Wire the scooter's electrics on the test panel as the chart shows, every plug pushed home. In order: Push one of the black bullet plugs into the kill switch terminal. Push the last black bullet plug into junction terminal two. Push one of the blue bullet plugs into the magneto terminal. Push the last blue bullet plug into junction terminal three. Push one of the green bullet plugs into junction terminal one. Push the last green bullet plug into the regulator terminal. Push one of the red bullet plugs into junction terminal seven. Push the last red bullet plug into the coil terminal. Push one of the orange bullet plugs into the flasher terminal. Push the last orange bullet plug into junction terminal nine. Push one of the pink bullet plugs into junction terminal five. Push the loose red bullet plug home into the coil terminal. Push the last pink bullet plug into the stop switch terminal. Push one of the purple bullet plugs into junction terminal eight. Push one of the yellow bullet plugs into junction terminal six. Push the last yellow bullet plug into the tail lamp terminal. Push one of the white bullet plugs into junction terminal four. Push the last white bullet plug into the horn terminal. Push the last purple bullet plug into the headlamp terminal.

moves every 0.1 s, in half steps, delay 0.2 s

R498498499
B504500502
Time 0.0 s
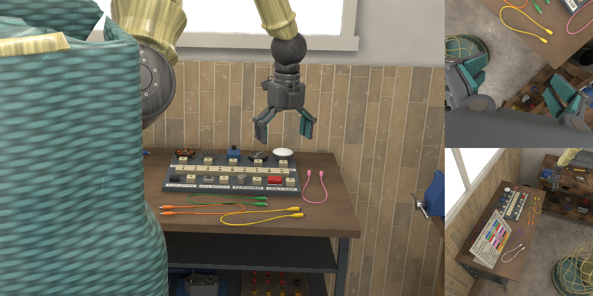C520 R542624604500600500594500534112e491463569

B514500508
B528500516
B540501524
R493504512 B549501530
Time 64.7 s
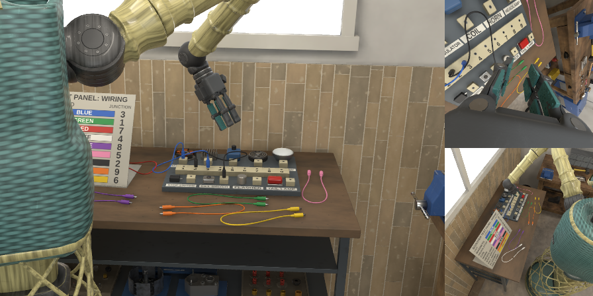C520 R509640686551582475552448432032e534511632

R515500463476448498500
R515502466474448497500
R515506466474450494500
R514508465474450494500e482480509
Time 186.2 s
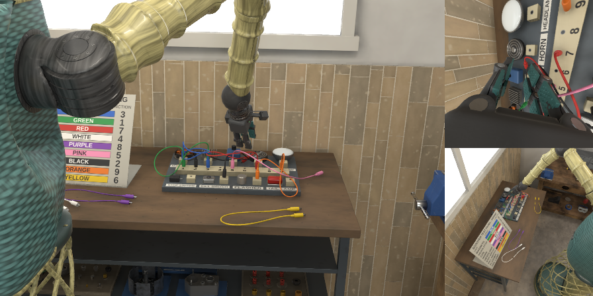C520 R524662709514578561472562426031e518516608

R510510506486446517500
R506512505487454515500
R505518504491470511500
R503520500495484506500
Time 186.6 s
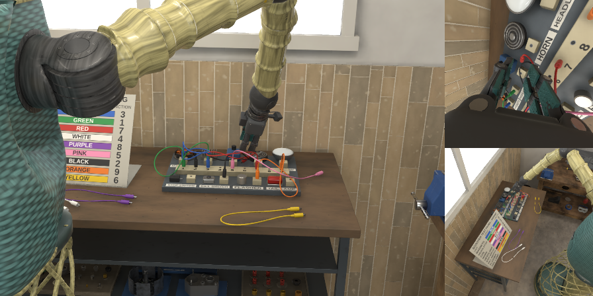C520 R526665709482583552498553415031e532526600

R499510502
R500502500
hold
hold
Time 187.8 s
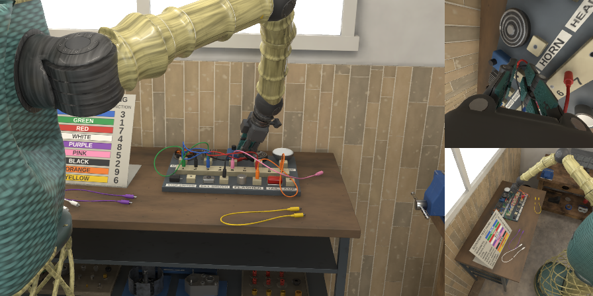C520 R523675714474585545509549413018e530537605

R494516508
R496506505
hold
R497500500500500500481
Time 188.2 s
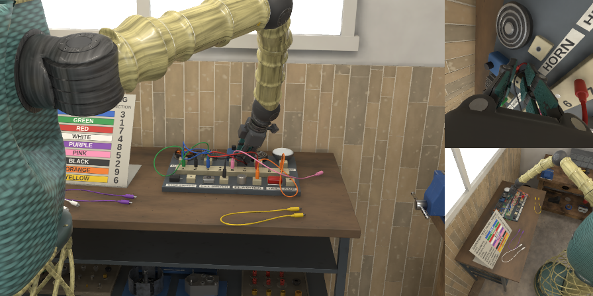C520 R522679716474585545509549413018e528542609

hold
hold
hold
hold
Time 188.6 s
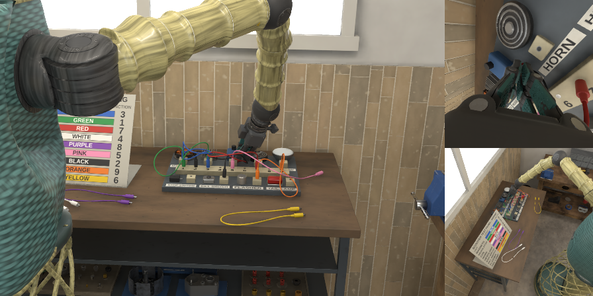C520 R522680717473585545509549413000e528542609

hold
R501494498500500500512
R502488494
R505478488
R508472484500500497520
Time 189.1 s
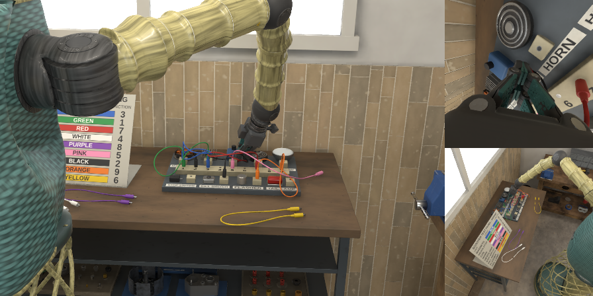C520 R522679716473585545509549413001e528542609

R510466482
R508466481500500500500
R507470485
R506478490
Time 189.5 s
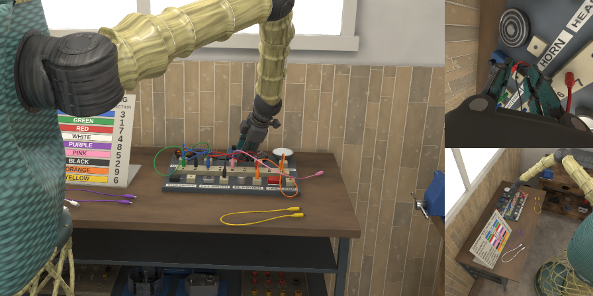C520 R524674713475586545509549413032e530536606

hold
R498496499
hold
hold
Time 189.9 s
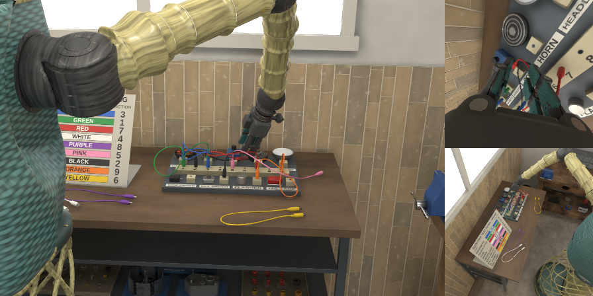C520 R525669711474585545509549413032e531532603

R496502507491502511482
R494506513481504523500
R493508518480504527500
R495506519480504527500
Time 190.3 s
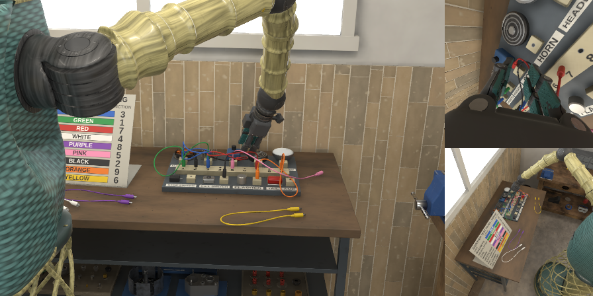C520 R525669711472586543507547412032e530533604

R496504517480504527500
R493504518480504527500
R493504518480506527500
R492506516481504526500
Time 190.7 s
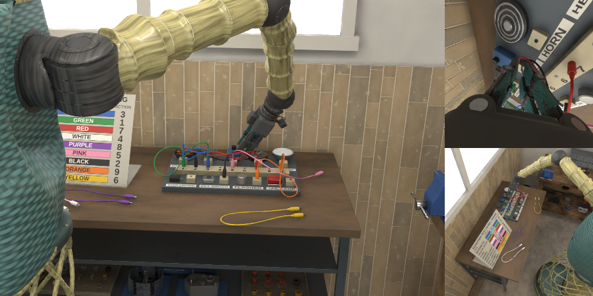C520 R524670715455584531495532405014e527542610

R487514513490502515500
R484520507
R485518503500500500500
R487512503
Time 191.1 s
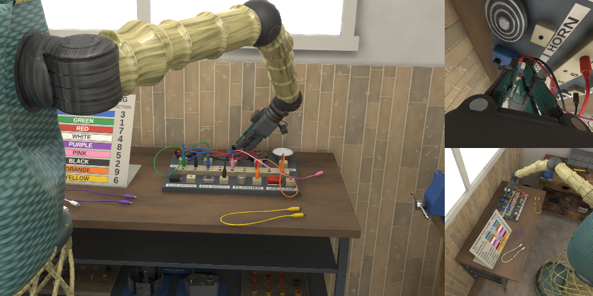C520 R522672719442578522488518402014e523555616

hold
R497502500
hold
hold
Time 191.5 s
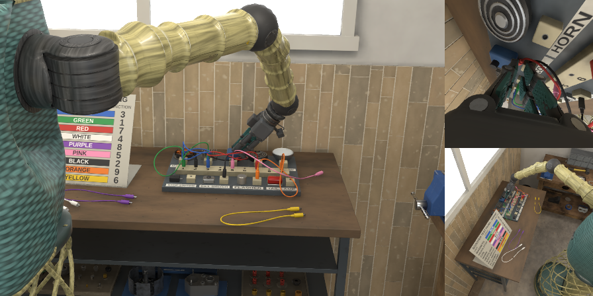C520 R520675720442578521488518402014e522557617

hold
hold
R497498500
hold
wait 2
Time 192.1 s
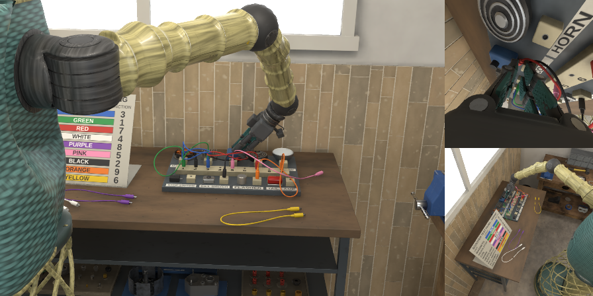C520 R520676720442578522488518402014e522557617

R494506501
R490512502
R487512503
R490508502
R495506503
R496504502
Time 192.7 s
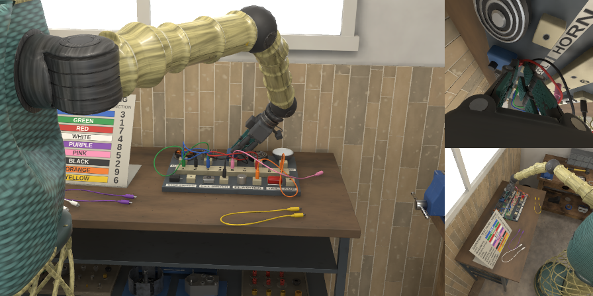C520 R519677720442578521488518402013e521558618

hold
R497500500500500500485
hold
hold
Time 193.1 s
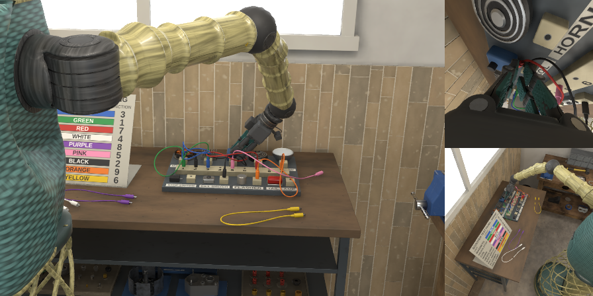C520 R518678720442579522488518402013e521559618

R497500500
hold
hold
hold
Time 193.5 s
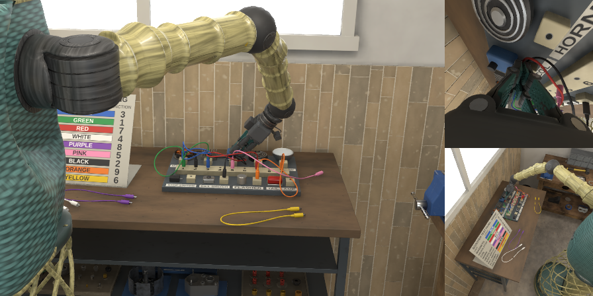C520 R518678720442579522488518402002e521559618

R500492500
R501484498
R504480498
R504480498
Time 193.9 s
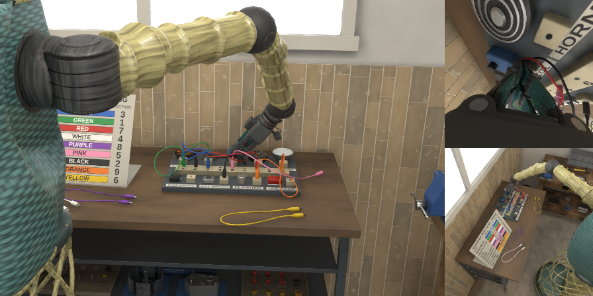C520 R518678720442578522488518402002e521558618

R503482500
R501484498
R501488498
R498494499
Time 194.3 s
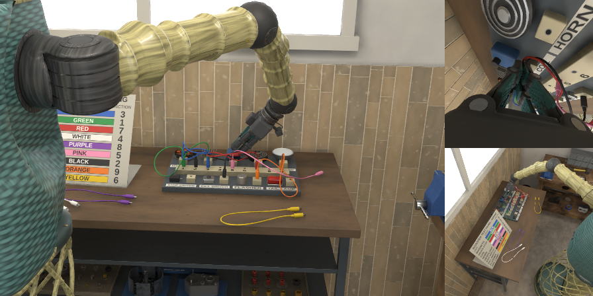C520 R519674720442578522488518402002e521555617

hold
R497500500
R499496502
R498474499
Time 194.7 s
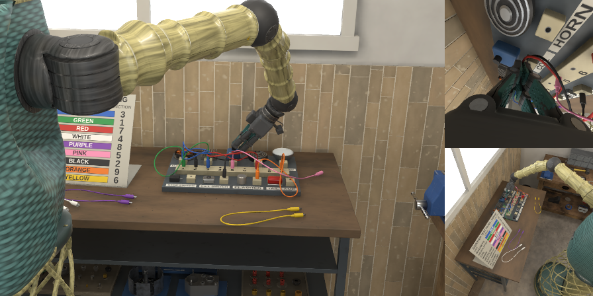C520 R519672720442578522488518402002e522554617

R498448493497498503500
R496424468491488508500
R494418435484476516500
R493438405480470520500e526470472
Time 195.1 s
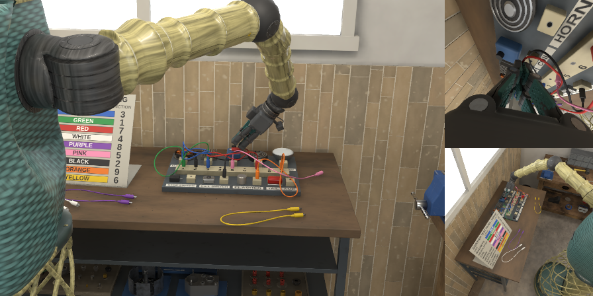C520 R519667720441578521488518402002e522550616

R491468386479466522500e532490472
R491488377480466520500
R491498377482468519500
R487500375486470517500
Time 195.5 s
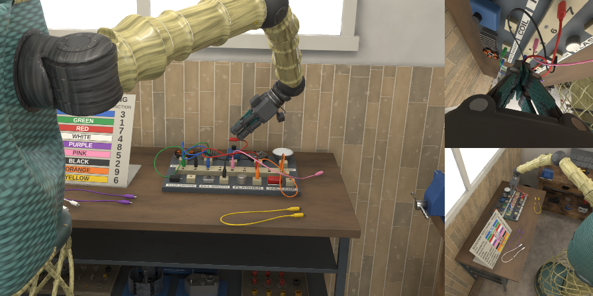C520 R517654701430571499507506400002e528542609

R486500376488470514500
R488506383491474511500
R489514394494476510500
R492528407495478509500
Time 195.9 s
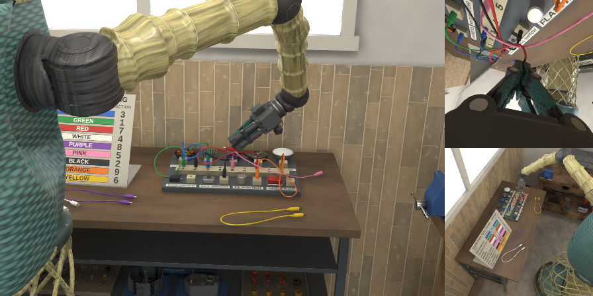C520 R515654674424561477528498404002e534538602

R491540420498482506500
R493550437500484503500
R493556452500486503500e506532502
R494558466502488501500e502540510
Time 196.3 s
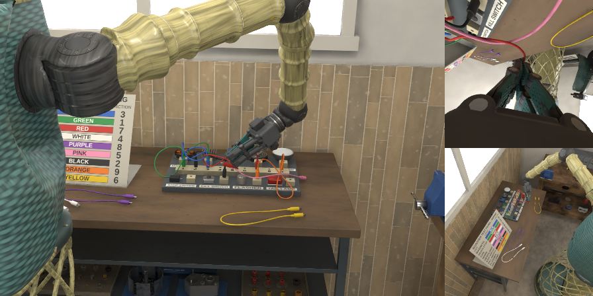C520 R513660654425556464542498409002e537537597

R497558479503490500500e497538513
R498554490503492500500
R497550495
R498542496501498498500
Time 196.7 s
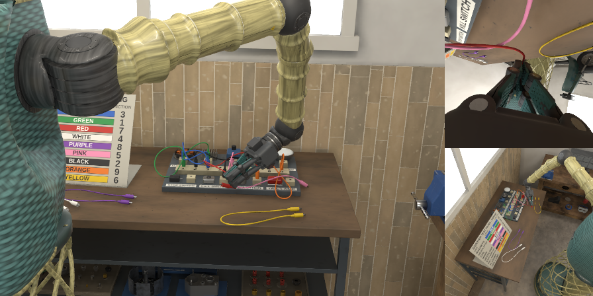C520 R512673646428555458550499414002e538545599

R498536499501498498500
R498530499
R497522500
R498510499
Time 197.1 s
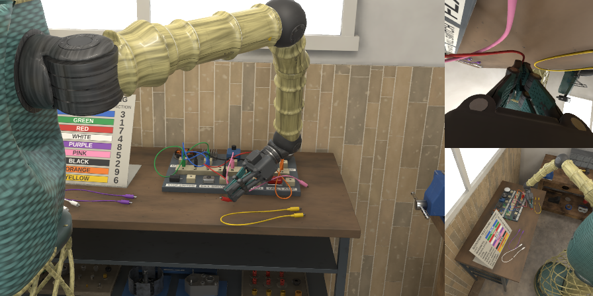C520 R512682645429556456553500415002e536552602

hold
hold
hold
R497500503501480498500
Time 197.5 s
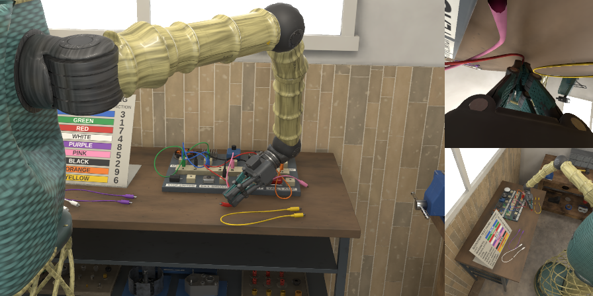C520 R512685645429556456553500415002e536555603

R498500506504462495500
R495500509504454495500
R496498507504452495500
R497500503505452494500
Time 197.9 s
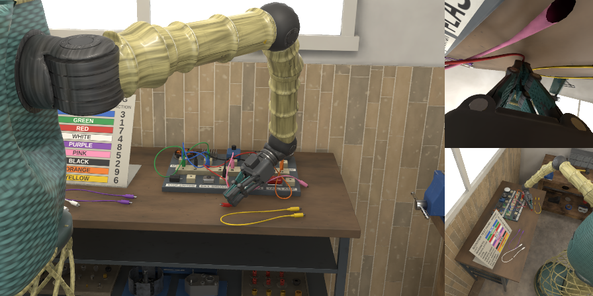C520 R512685646437557448564501423001e532554608

R499500504504456495530e460492532
R499498504503472497500
hold
hold
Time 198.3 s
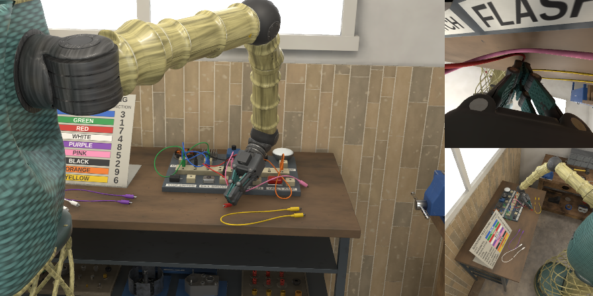C520 R512685647459561432586500449003e522553616

R500496500
R502482504
R504464508
R507456511
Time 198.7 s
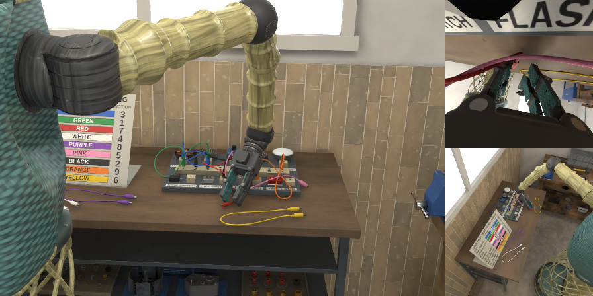C520 R512685648463562431588500453032e521553617

R508458509
R503474505
hold
R500500500
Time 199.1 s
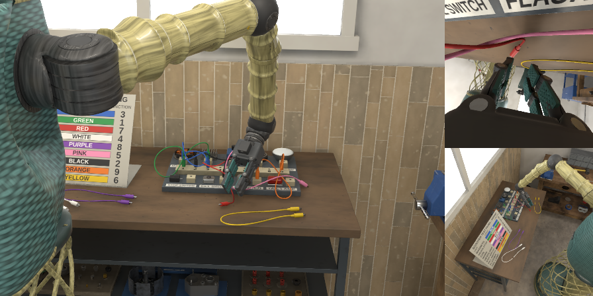C520 R513677650463562431588500453032e521547616

hold
hold
hold
hold
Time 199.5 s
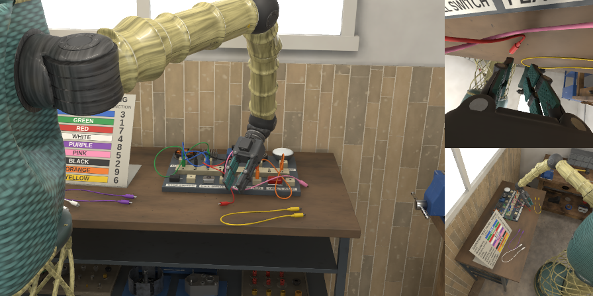C520 R514676650463562431588500453032e521546616

hold
R491508498499514502500
R486514498495528503500
R484518497495534503500
R484520497496534505500
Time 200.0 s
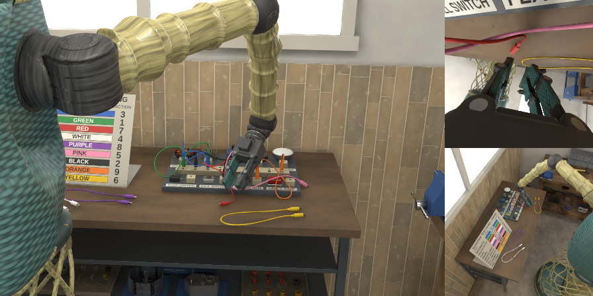C520 R513676650460561432586500449032e522547615

R485518496496534505500
R485518496495532503490
R487522494497520503500
R488524495
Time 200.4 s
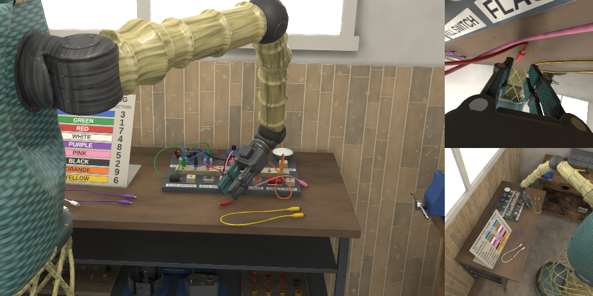C520 R510681649442557442571500429032e527552611

R493518496
R497510497
R498504499
hold
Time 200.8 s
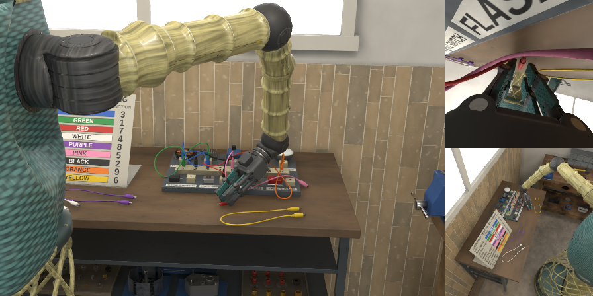C520 R508686648436556446565500424022e529556610

hold
R500500500500500500478
hold
hold
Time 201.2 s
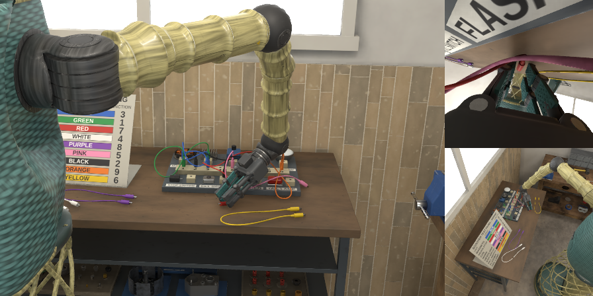C520 R508686648436556447564500424022e529556610

hold
R497498500
hold
hold
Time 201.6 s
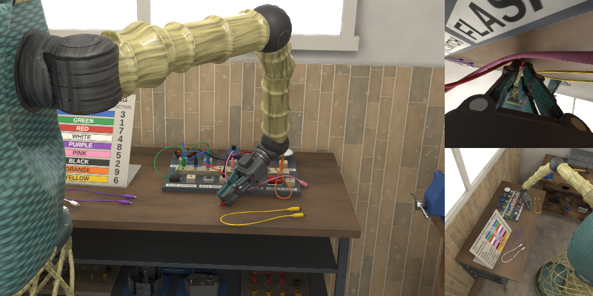C520 R508686648436556447564500424010e529557610

hold
R498472499
R498442499500500497500
R499410502495496491500e498422490
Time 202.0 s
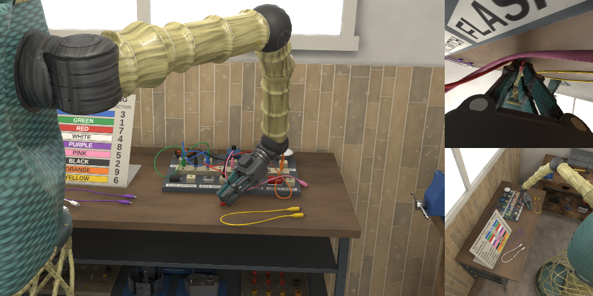C520 R507686648436555446564500424010e529556610

R496390505488492480500e479404500
R496394517483490465500e444394523
R499410533479486454500
R502428551482486446500
